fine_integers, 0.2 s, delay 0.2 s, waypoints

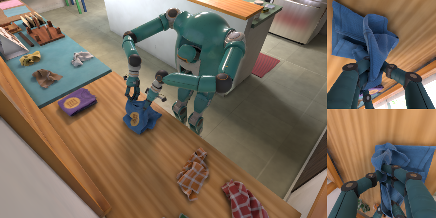R 560 -64 922, 40 21 -89, -91 -4 -42, 0, tips 0 -5 142, 12 8 145, -12 7 144. L 549 43 918, 41 -21 -89, 81 53 25, 0, tips 0 4 141, 12 -5 144, -12 -6 145. Base. Camera 1003 665 1761, -47 -48 -74, -71 70 0
56010,-6387,92242,-19875,18161,-2207,0,0,-475,14175,1151,761,14452,-1151,731,14428,54889,4275,91799,13341,23027,302,0,0,426,14149,1151,-550,14406,-1152,-598,14476,0,0,0

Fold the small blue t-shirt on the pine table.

53050,-6384,90053,-19442,17815,-2934,0,0,1502,12964,1151,-982,13623,-1151,-1073,13524,51792,4407,89413,13341,22667,510,0,0,-1542,12931,1151,1063,13578,-1151,1239,13542,-38,10,0
